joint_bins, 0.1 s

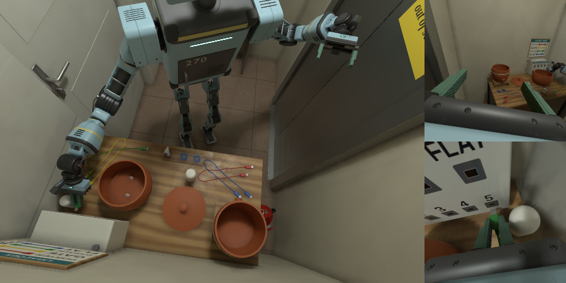R joints 23 38 29 69 -145 55 -10, 457 -725 82, 60 -31 -74, -46 -89 0, 15. L joints -1 48 60 121 122 -70 135, 342 434 484, 72 -69 -7, -69 -70 -19, 110. Torso joints 491. Base. Camera 725 -266 1103, -32 19 -93, 34 94 7

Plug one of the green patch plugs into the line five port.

132 130 126 123 129 127 127 0 128 128 128 128 128 128 128 255 128 128 128 128
